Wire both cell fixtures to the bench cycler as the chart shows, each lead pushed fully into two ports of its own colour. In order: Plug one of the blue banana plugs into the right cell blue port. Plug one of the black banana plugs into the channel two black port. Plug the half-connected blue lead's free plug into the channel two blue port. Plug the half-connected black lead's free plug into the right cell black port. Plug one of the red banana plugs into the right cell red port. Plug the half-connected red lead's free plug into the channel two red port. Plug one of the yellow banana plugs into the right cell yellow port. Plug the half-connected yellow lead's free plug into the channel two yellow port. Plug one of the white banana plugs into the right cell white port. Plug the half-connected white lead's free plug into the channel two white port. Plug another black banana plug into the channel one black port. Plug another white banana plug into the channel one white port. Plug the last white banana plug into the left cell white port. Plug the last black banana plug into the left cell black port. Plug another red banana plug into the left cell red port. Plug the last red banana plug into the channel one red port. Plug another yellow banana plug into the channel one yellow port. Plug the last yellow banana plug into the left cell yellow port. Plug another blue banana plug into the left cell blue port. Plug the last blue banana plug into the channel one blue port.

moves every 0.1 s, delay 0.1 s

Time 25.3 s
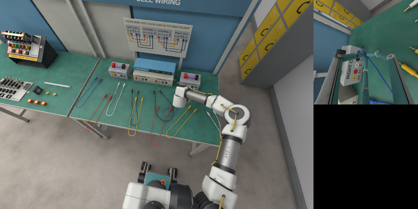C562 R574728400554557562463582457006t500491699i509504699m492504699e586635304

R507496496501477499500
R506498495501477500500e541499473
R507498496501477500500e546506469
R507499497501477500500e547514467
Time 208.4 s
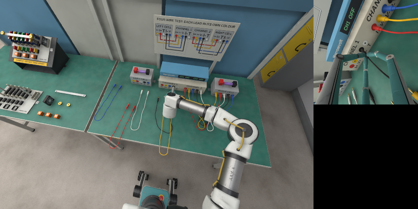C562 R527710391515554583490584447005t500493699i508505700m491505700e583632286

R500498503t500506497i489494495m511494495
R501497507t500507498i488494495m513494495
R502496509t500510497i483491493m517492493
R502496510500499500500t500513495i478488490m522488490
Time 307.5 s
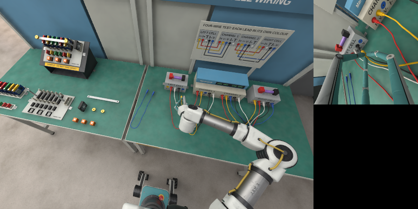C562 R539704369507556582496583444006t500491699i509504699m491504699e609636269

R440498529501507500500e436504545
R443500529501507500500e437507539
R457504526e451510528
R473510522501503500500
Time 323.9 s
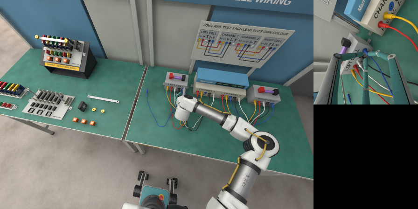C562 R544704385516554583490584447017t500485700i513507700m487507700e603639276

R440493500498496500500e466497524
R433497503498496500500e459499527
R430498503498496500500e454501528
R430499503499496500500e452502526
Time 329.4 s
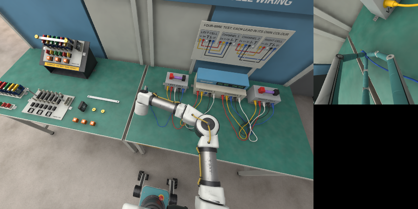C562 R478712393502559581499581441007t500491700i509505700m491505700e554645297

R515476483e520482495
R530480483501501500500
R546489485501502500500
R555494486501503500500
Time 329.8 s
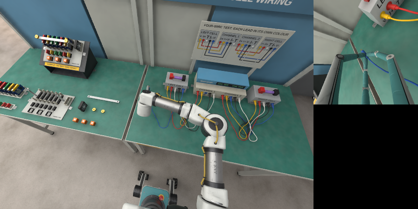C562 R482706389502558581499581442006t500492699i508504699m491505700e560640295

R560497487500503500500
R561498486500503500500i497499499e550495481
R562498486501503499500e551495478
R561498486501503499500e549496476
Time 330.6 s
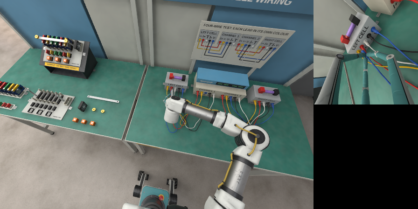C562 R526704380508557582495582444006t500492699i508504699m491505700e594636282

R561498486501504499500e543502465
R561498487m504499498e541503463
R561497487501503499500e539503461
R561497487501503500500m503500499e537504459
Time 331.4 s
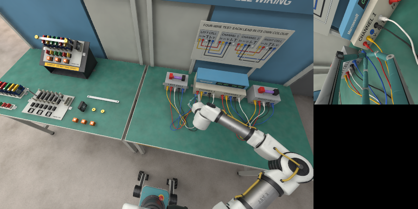C562 R569703372514555583491584446006t500492699i508504699m491505699e621637256

R544504495
R528509503
R514516510500501499500
R506518514
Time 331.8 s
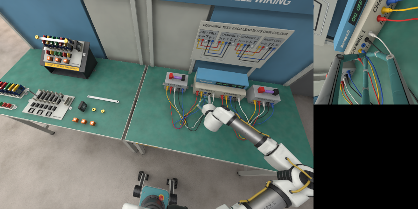C562 R583704371515555582490584446006t500492699i508504699m491505699e627640246

R501513510
R500506505501500500500
hold
hold
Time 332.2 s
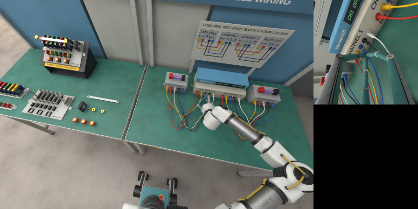C562 R585709374516554582490584447006t500492699i508504699m491505699e626642248

hold
R502500500502500500500
R504501500504500499500
R504501502
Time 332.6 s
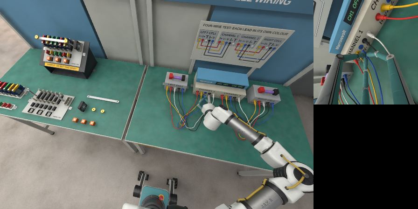C562 R585710375516553583490585448006t500492699i508504699m491505699e627643248

R502500504i496499499
R501498506
R500499506e497498505
R500498505i497499499
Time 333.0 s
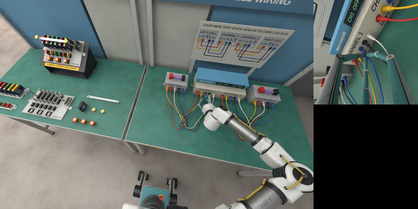C562 R587710376516551584491586450006t500492699i508505699m491505699e627644248

hold
Ri497498499
hold
hold
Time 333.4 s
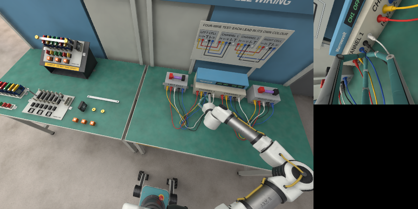C562 R587710377516551584491586450005t500492699i508504699m491505699e626643249

R500498503499500500500t500505498i492495497m509496497
R501496507498500500500t500511495i484491493m516491493
R502495509497500501500t500515494i479488490m522488490
R501495510t500511496i482490492m518490492
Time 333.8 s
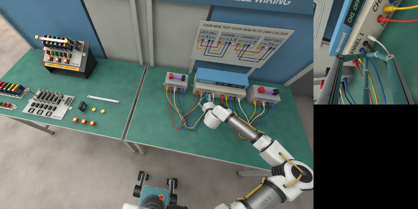C562 R587710379516553583490585448002t500496697i507504699m492504699e626643250

R502496510t500505499i487493495m513493495
R502497510499500500500t500504499i485491494m515492494
R502498510t500505498i484490493m516491493
R502498511i484489492m516489492
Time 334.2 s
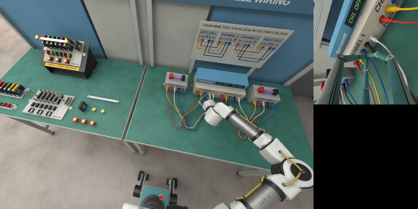C562 R587709381516554582490584446000t500500696i507506699m492505699e625642251

Rt500503499i484489493m516489493
Rt500502500i486489494m514490494
Rt500497502i491493496m508493497
Ri492493497
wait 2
R500499503
R499500500t500497502
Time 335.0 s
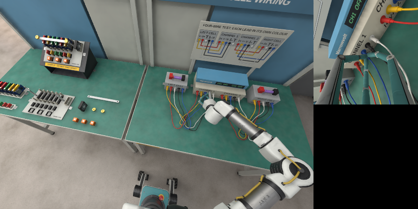C562 R588709382516555582490583446001t500500696i507506699m492506699e624642253

R498500497m508494497
R498501496t500498501i492495497m508495497
R498500496m507497497
Ri492496497m507497497
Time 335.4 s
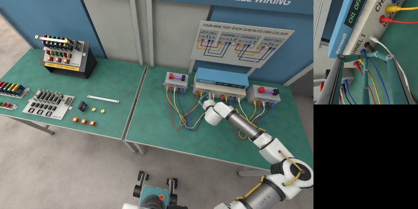C562 R587710381516555582490584446000t500498697i508503699m492503699e625642251

Rt500501500i491496497m507497498
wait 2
Ri492497497
R498499498t500495501i499501499m500502499
R498497497t500481502i512509500m488509501
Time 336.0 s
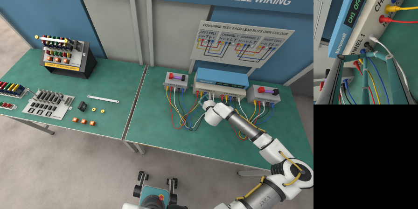C562 R587710380516555582490584446000t500496698i507502699m493502699e625642251

R498493495t500472502i520514501m480514501
R497483490t500478501i520512501m481512501e503494493
R496475484t500490500i515509500m485509500e505490488
R494468477498500500500i512506500m489506500e507486483
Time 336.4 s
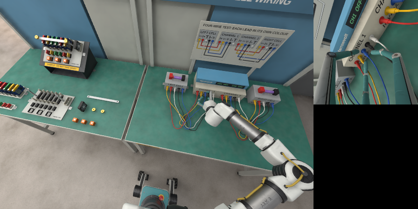C562 R587707378516555582490584446047t500467700i525515699m475515699e625641249

R494464474497500500500i505503500m495502500e507485481
R493462471495500501500i499499500m501499500e507484479
R492461469493500501500i497498500m503498500e506485480
R492461468492500502500i497498500e505483480
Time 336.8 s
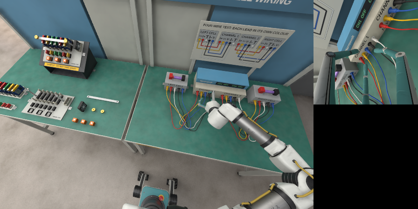C562 R585695369516558580489582443058t500467700i532518699m469518699e628636243

R492461467492500502500
R492462468492500502500
R492461467493500501500
R491461468493500501500
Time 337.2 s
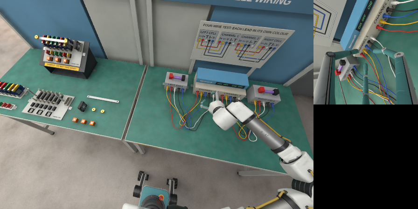C562 R583683358514565575488576436055t500467700i529517699m470517699e629630236

R492464469493500501500
R494474478
hold
hold
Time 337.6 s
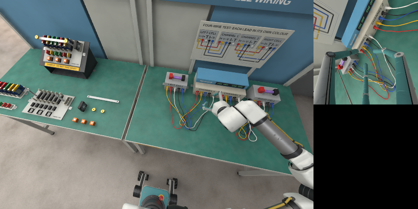C562 R581673348514570570487572431055t500467700i529517699m470517699e630627232

R499499499499500500500
hold
R499498499
hold
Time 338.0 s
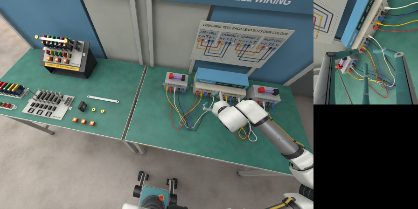C562 R581672348514571569487571431055t500467700i529517699m470517699e630627231

hold
hold
hold
hold
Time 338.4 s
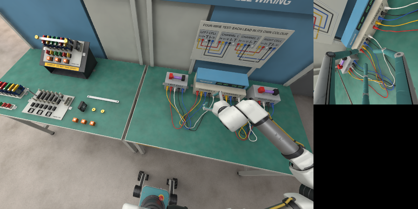C562 R581672348514571569487571431055t500467700i529517699m470517699e630626232

hold
hold
hold
hold
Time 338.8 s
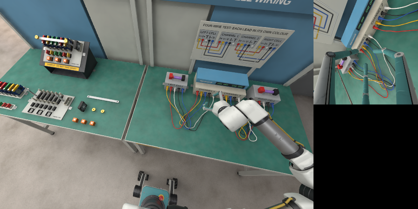C562 R581672348514571569487571431055t500467700i529517699m470517699e630626232

done
